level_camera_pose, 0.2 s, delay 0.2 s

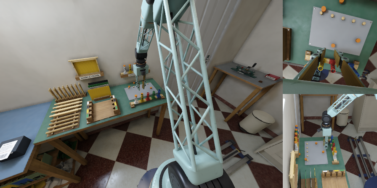R -3 588 782, 1 100 -1, 90 0 44, 40. Camera 710, 0 66 75, 100 0 0
R499647445501600499590500544040

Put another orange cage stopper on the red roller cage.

R502661451502600500593498537040
